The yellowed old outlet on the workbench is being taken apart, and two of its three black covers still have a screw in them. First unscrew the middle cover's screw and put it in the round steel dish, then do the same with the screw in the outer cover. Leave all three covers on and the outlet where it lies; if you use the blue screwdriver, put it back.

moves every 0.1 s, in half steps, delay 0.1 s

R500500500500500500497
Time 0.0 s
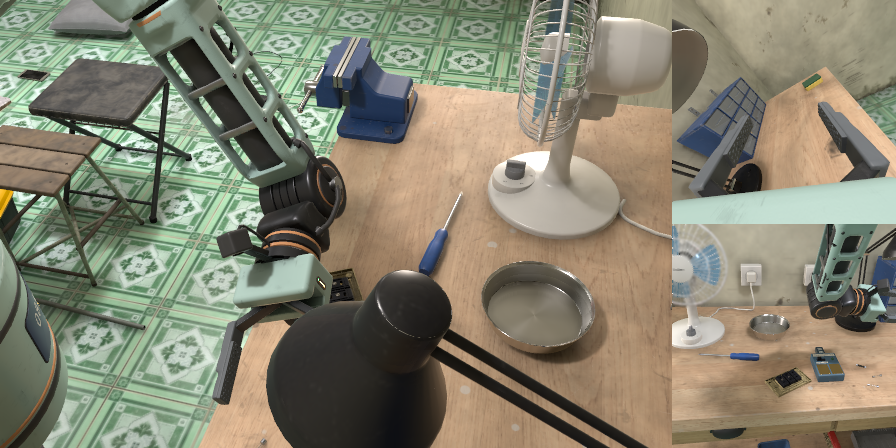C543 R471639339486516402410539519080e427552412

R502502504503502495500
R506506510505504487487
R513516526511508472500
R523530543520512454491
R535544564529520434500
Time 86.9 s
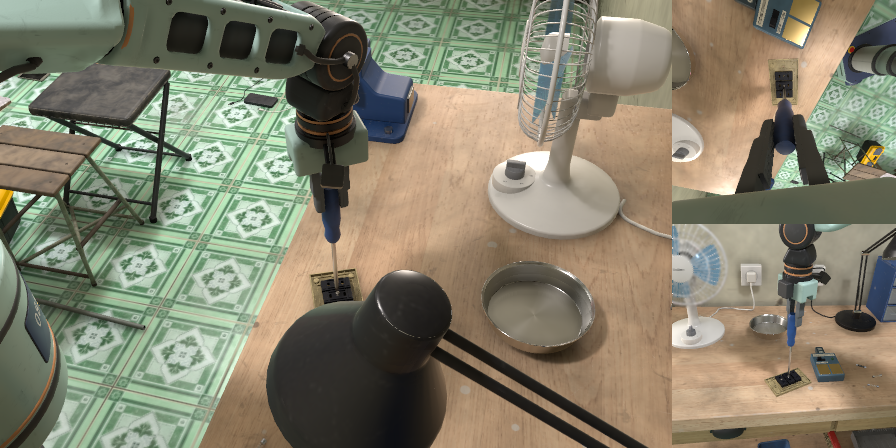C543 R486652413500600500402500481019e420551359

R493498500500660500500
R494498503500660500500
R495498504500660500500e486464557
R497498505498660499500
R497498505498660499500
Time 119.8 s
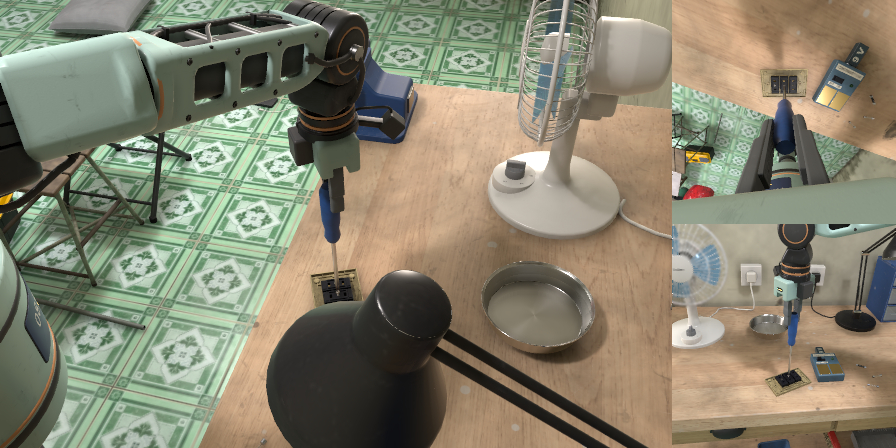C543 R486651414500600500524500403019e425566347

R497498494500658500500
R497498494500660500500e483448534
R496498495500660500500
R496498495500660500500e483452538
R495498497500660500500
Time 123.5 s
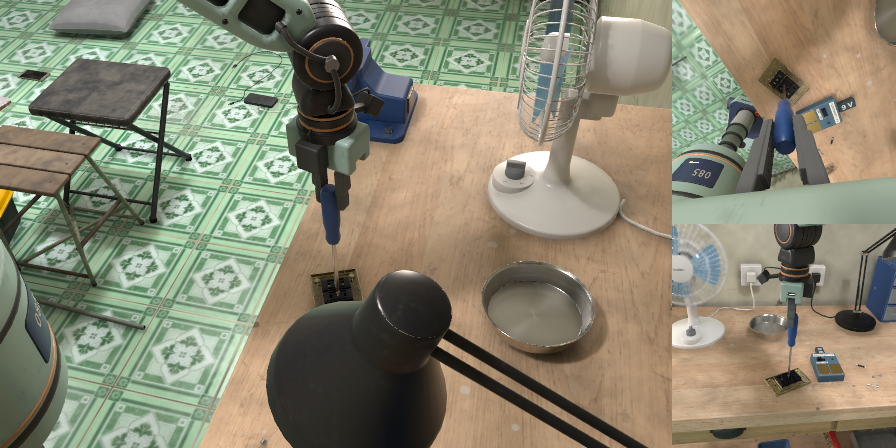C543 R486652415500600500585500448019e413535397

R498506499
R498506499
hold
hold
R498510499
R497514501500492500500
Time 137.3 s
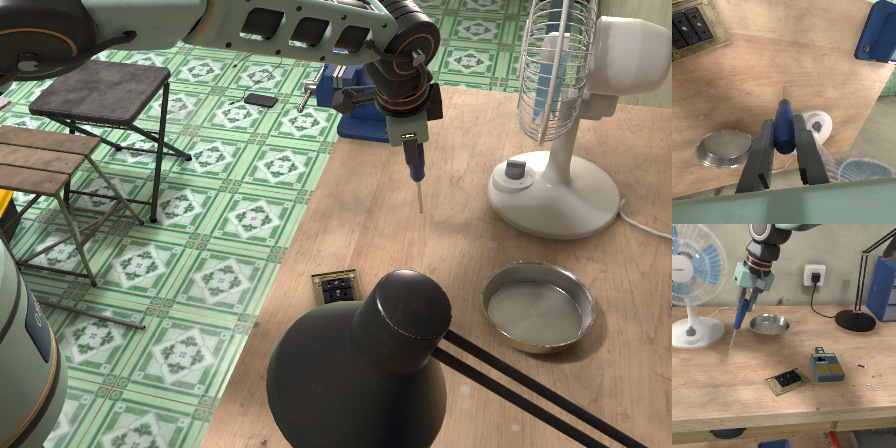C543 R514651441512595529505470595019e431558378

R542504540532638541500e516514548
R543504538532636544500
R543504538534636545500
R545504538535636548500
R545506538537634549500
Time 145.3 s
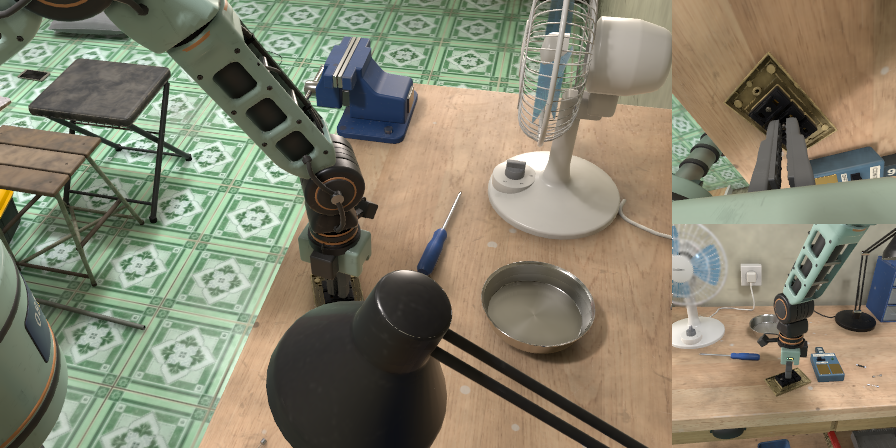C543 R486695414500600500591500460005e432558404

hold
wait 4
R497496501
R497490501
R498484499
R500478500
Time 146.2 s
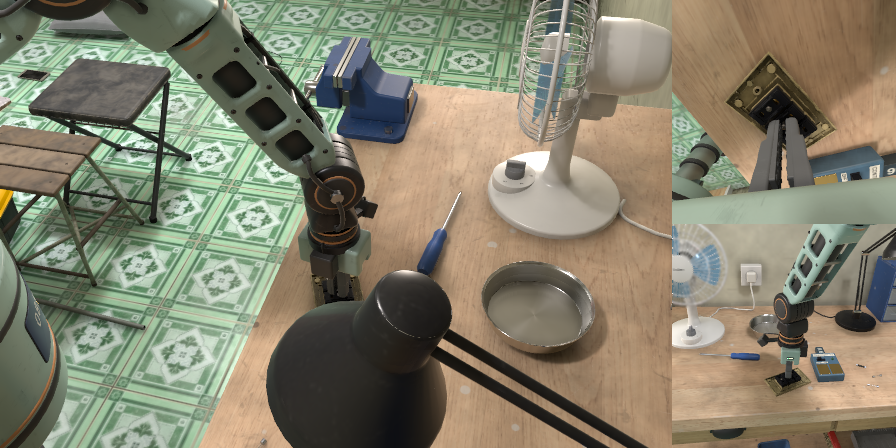C543 R486695414500600500591500460005e432557404

R500476500
R500476500
R498482499
hold
hold
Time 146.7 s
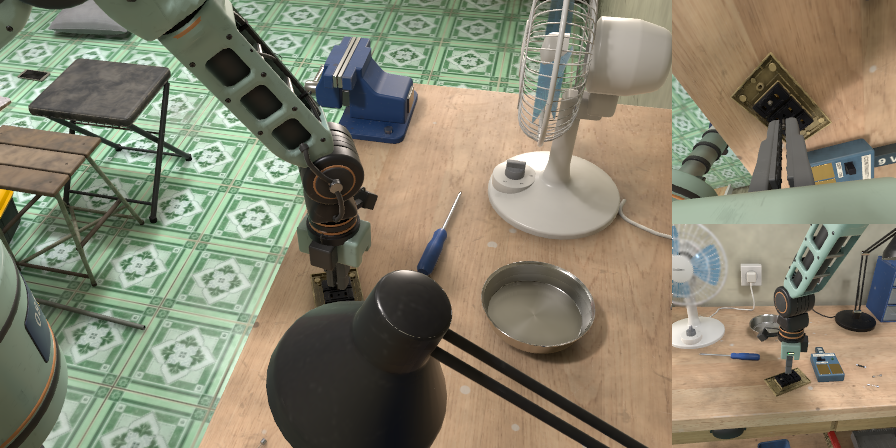C543 R486691414500600500591500460005e430555404

hold
hold
R515480497
R534462494e496494486
R568446486500500496500e499496481
R595446479501500491500e506508478
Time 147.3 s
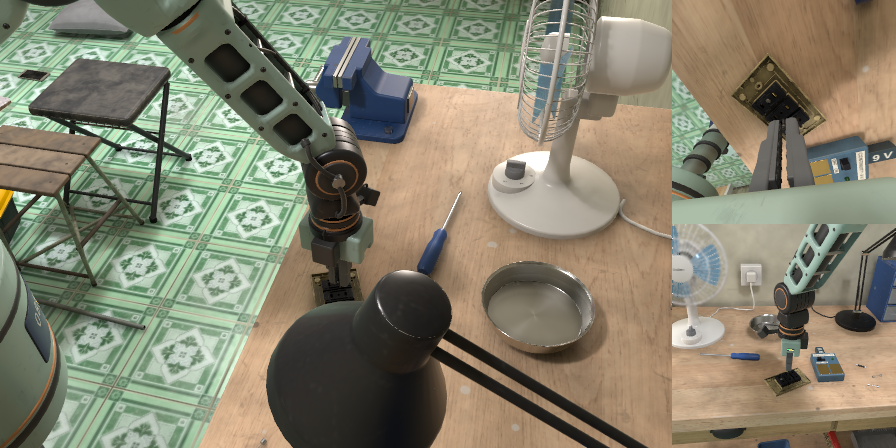C543 R488688414500600500591500460005e430554403

R625460471501500482500e518526480
R645478468501500475500e530546480
R656490465501500470500e536558482
R661496466500500468500e540568482
R663498465500500468500e542578483
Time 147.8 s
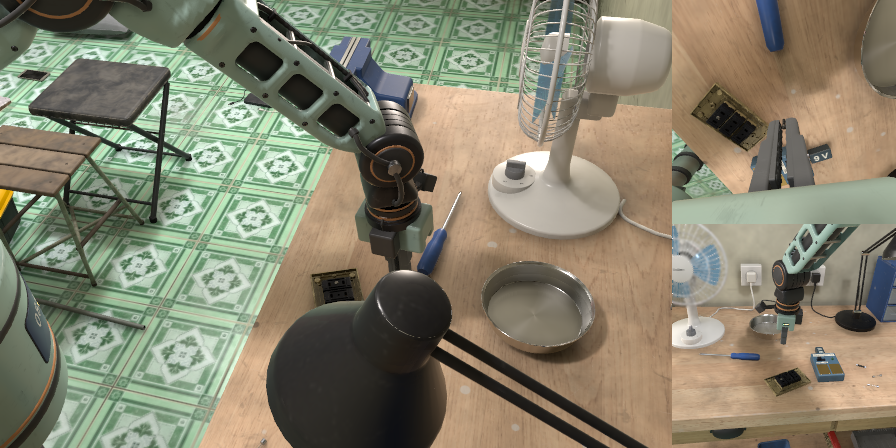C543 R511681409511599501591490460005e434559399

R662498467501500466500e543586481
R660500467501500466500e543594481
R652504468502500469500
R622514473501500475500
R584522482501500482500
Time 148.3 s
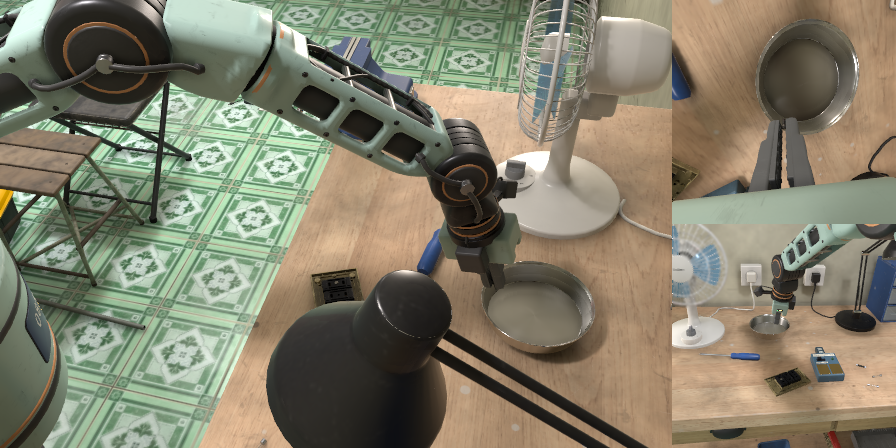C543 R543681403531595502587472459005e442577395

R546520492500500488500
hold
hold
hold
hold
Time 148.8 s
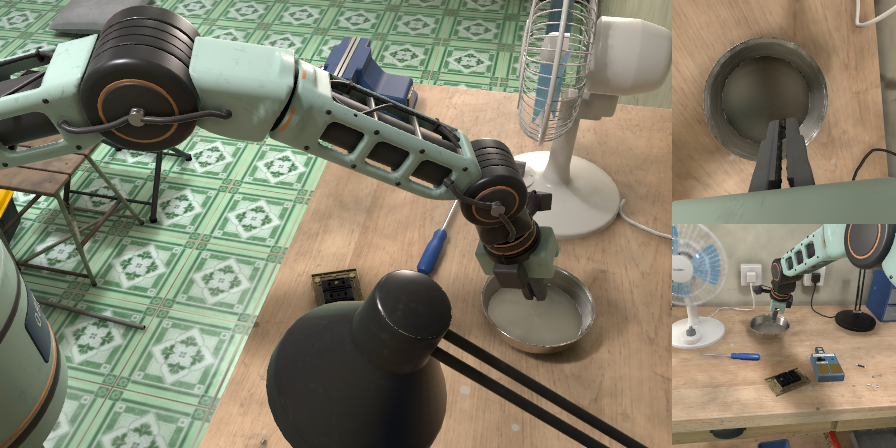C543 R554684401539592502584465459005e445587394

R502518501
R504536500
R506552501
R506554501
R506540501
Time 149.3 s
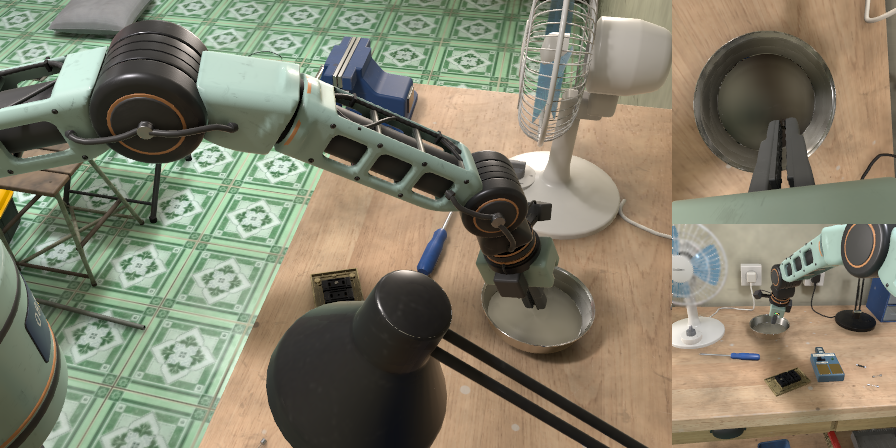C543 R555690401539592502584465459005e446591395

R502526501501500498510
hold
R500502500
R500496500
hold
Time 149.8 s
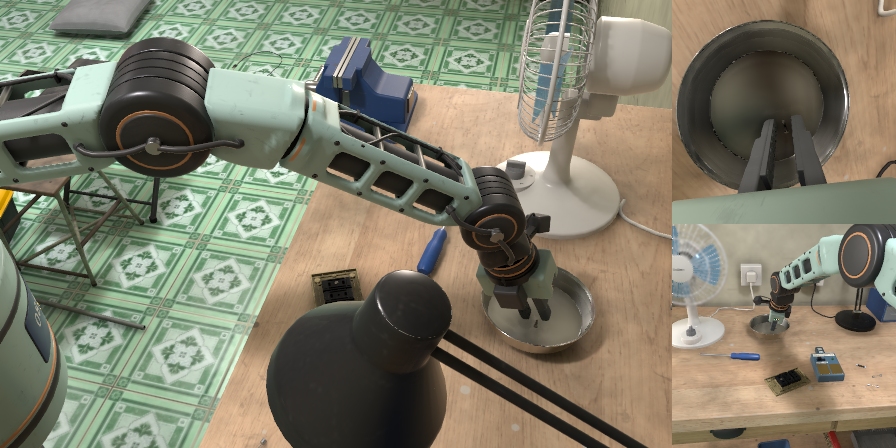C543 R555694401539592502584465459016e447596395

hold
hold
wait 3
R498482499500500500504
R496464502502500501512
R481446517505500503500
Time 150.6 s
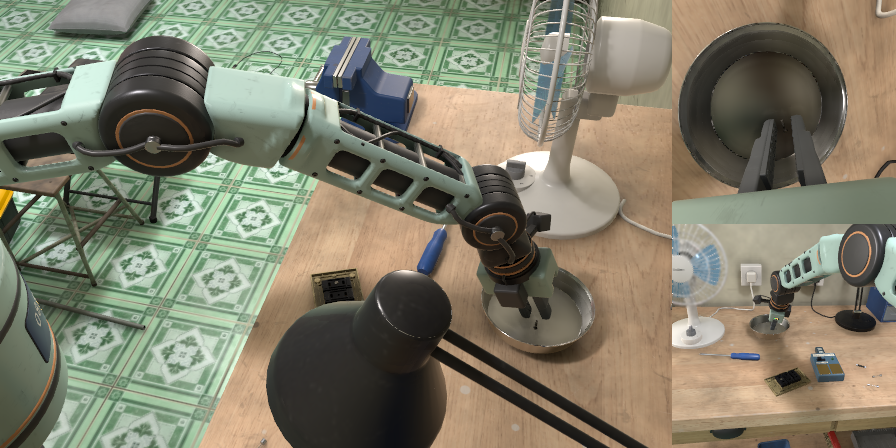C543 R555692401539592502584465459016e447594395

R460444537512498507520
R434458563521496512500
R413478584528494516507
R400494597531492518500
R394500603532492521508e481448466
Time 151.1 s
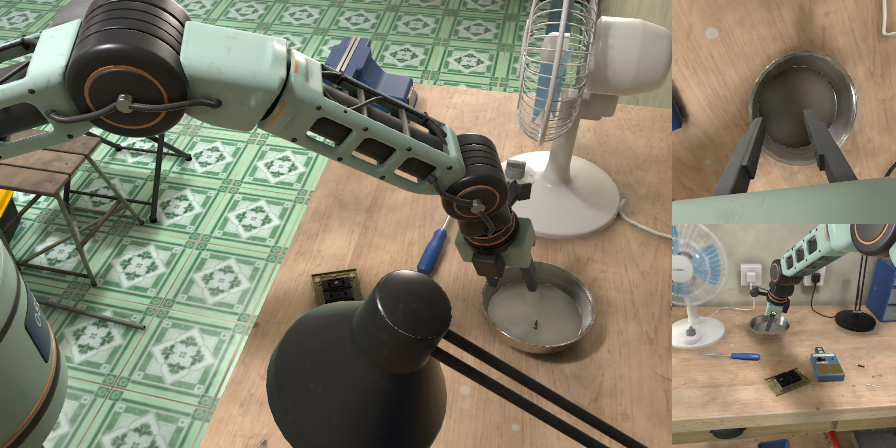C543 R545685411534593513587475457043e444582393

R392502607534492522500
R393500602535494520503
R408500588529494517500
R428500569523494513500
R457500542516496509500
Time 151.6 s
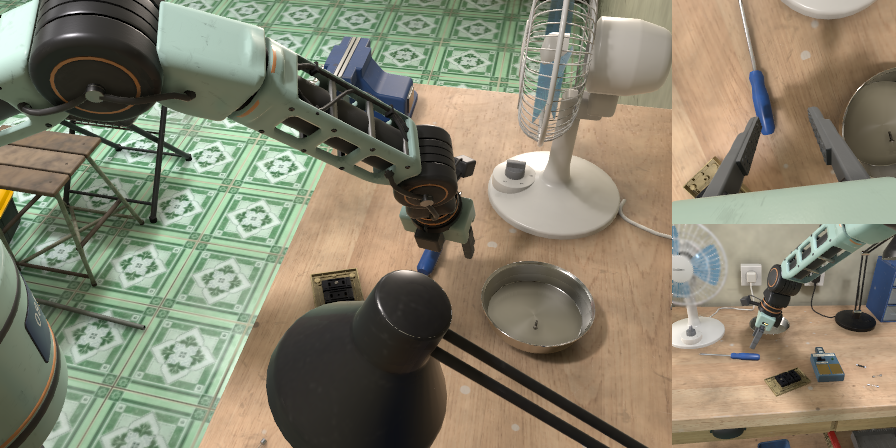C543 R525685430521592534591495458054e440573387

R478500522
R492500507
hold
hold
hold
hold
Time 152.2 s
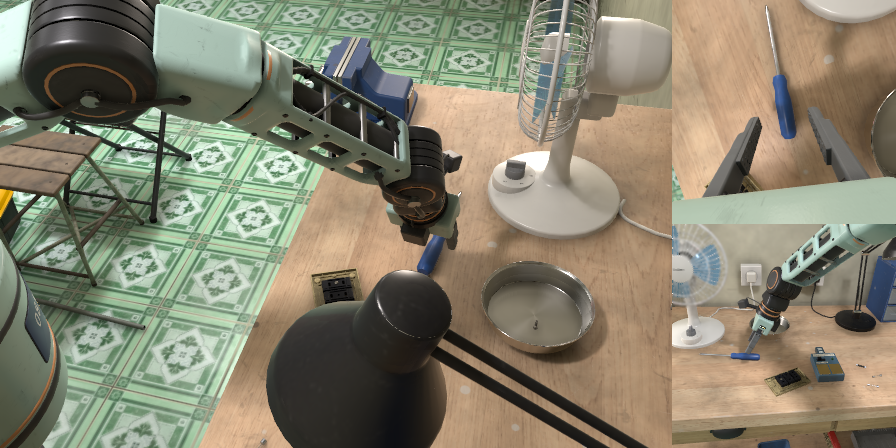C543 R521685434517590539591500459054e440573385

R498514499500500500478
R498528499
R497542498
R497546498
R498546499
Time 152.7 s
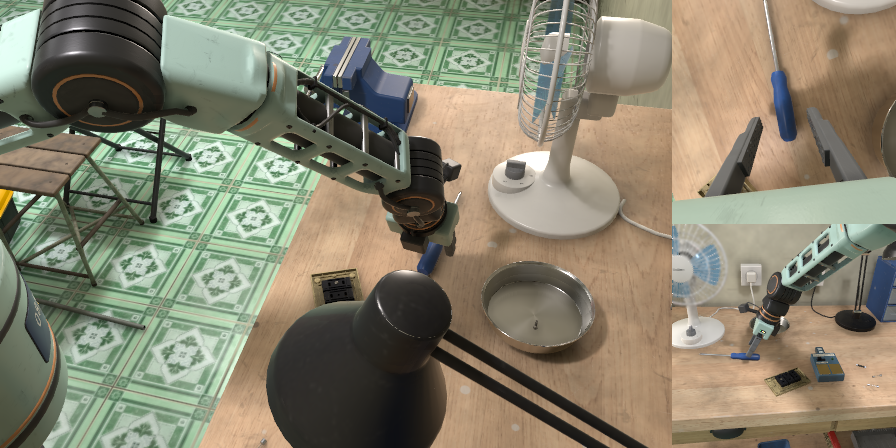C543 R520690433517591539591500459033e441576385

R498544499
R500536500
R498528499500500500494
R500520500
R500514500
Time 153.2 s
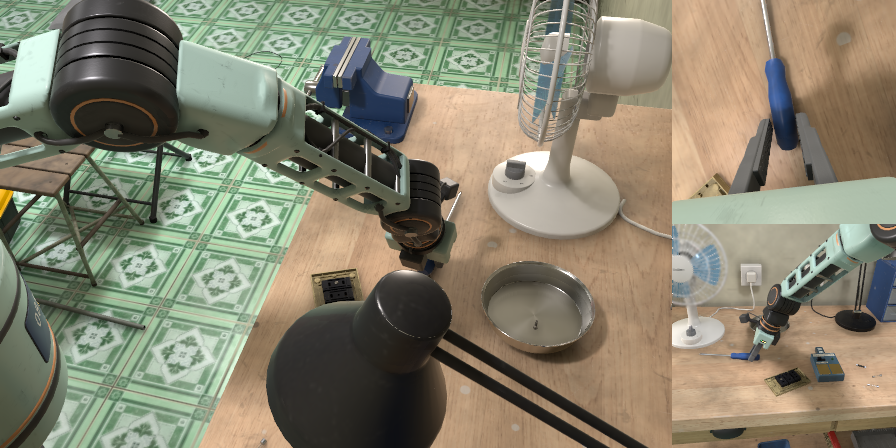C543 R520697433517591539591500459026e443580385

R500510500
hold
R500504500
hold
R498502499500500500474
hold
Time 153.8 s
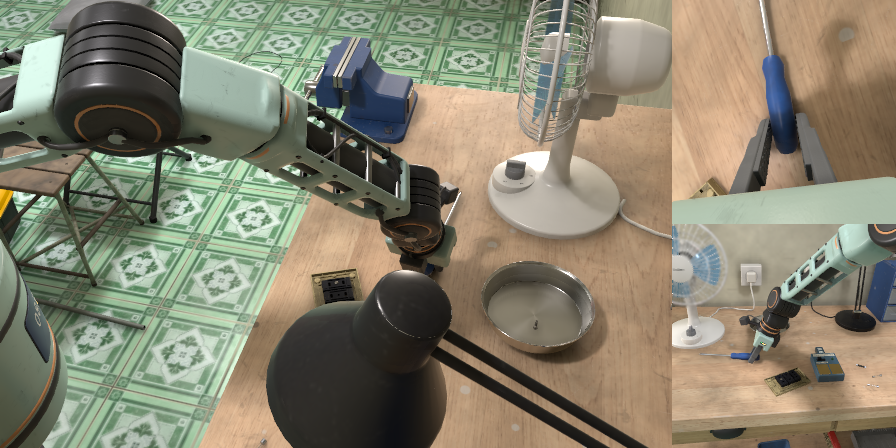C543 R520699433517590539591500459026e444582385

hold
hold
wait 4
R499480502
R495456501
R477422508
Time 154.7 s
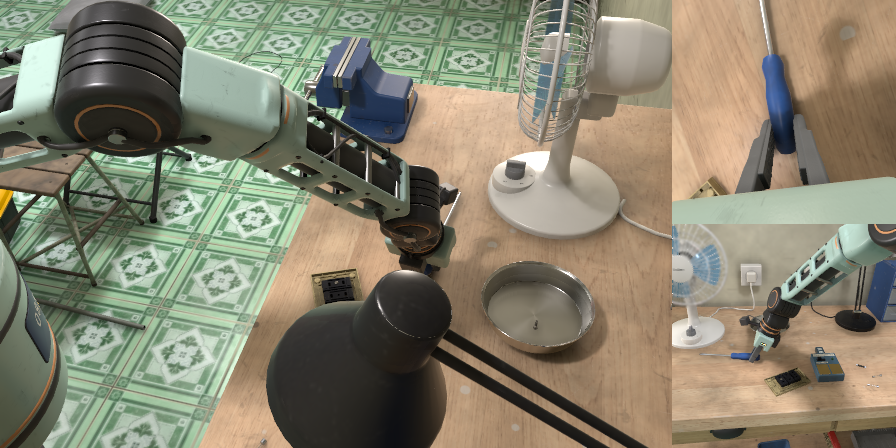C543 R520698433517591539591500459019e443582385

R454404513498496499500e462406494
R432410518493478492500
R422430520487458486500
R422458520481432477500
R426474520478416471500
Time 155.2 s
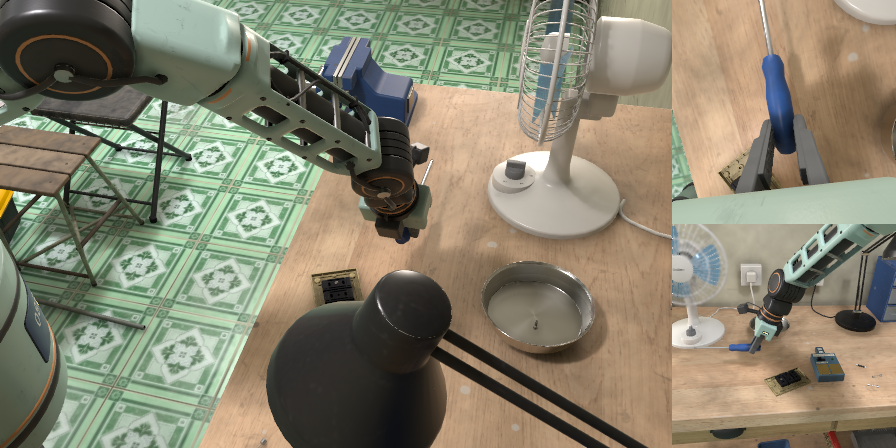C543 R510683436517591537596494471019e437566384

R428486516475404467500
R431488516475398467500
R431490516474396469500e481474489
R433490517476396470500e483476490
R434490515476396470500e482476492
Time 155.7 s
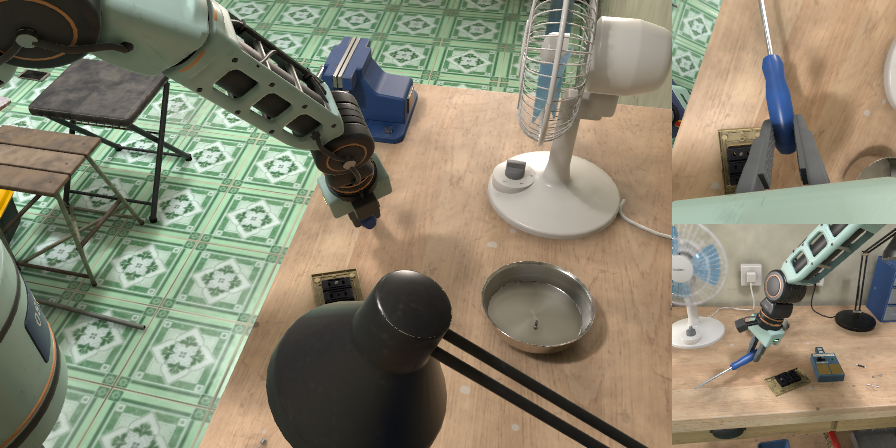C543 R496680439514594532589474538019e432557383

R434490515478396471500
R431490516477394473500
R431490516477394475500
R431490516479394476500
R431490516478394478500
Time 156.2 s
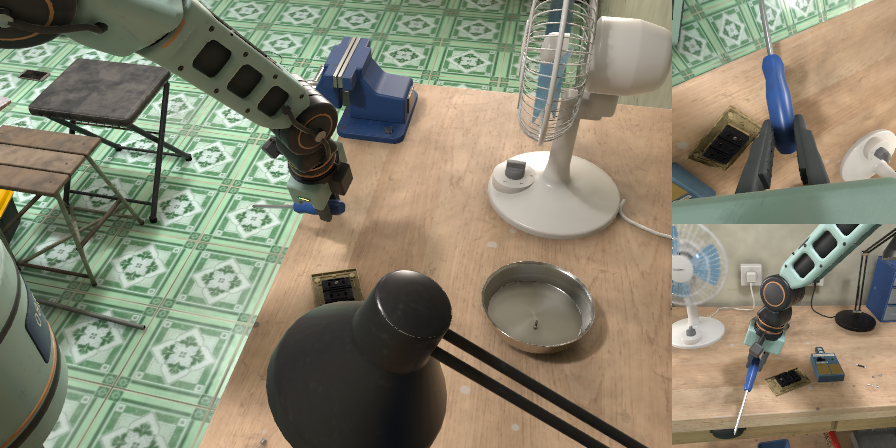C543 R481678442511596526527472592019e427551382

R432490514480394479500e488484493
R434490515480394479500e488486493
R434490515480394482500e490490490
R434490515482394483500e491490492
R433488517481392485500e492492491
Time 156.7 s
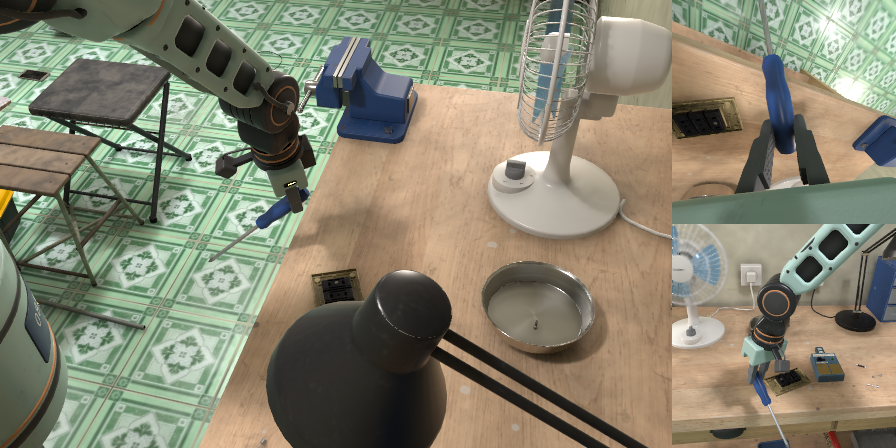C543 R468676445509598520455486588019e425548381

R431490516483392486500
R434490515483392486500
R434490515484392488500
R432490514484390488500e500500493
R431490516484390491500e502504489
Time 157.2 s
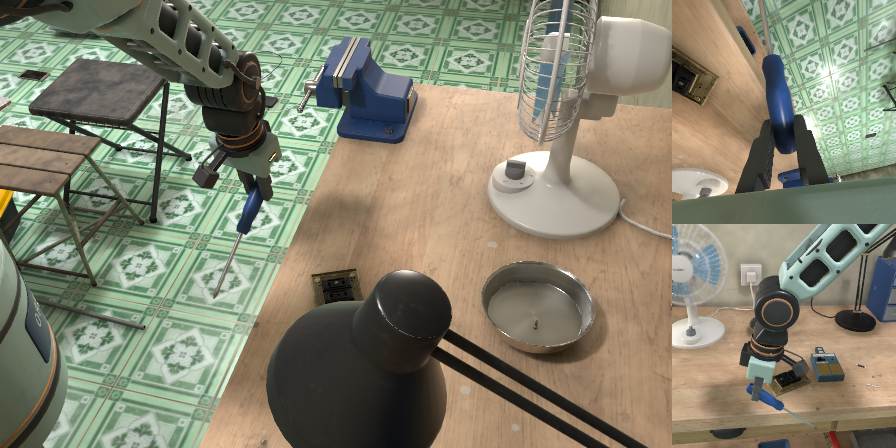C543 R456674448506599514409500541019e424547380

R432490514486390492500e503506490
R434488515486390492500e504506493
R434488515487390495500
R434490515487390495500
R431490516488390497500
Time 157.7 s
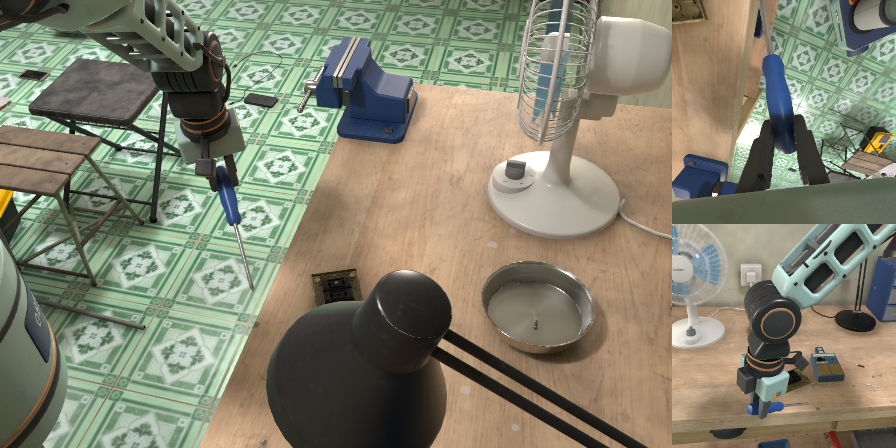C543 R443672451504600508406506467019e424548379

R431490516489390498500e511514502
R431492516488390500500e515520502
R436500514490396501500
R449528512492414502500
R463560509495438501500
